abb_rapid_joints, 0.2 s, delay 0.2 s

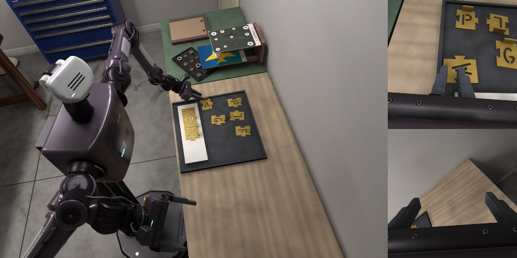R joints 73 106 -21 143 -74 14 -14, 404 -309 1432, 79 11 -61, -20 -89 -42, 110. L joints 53 99 -125 102 31 -9 -90, 339 543 968, 74 13 -66, 17 -98 1, 15. Torso joints 918. Base. Camera 523 -518 2194, -13 56 -82, 99 8 -10
T_ROB_R: MoveAbsJ [73.3,106.2,-20.6,142.7,-73.6,13.9,-14.0], vmax, fine, tool0;
T_ROB_R: g_MoveTo 110.0;
T_ROB_L: MoveAbsJ [52.5,98.6,-125.2,102.2,31.4,-9.1,-90.0], vmax, fine, tool0;
T_ROB_L: g_MoveTo 15.5;
Set_torso [918.3];
Set_base [0.0,0.0,0.0];

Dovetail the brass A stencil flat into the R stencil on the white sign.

T_ROB_R: MoveAbsJ [73.5,106.4,-20.8,142.7,-73.5,14.0,-14.0], vmax, fine, tool0;
T_ROB_L: MoveAbsJ [52.1,95.5,-126.3,98.8,32.9,-12.4,-86.0], vmax, fine, tool0;
Set_base [0.0,-0.1,0.0];
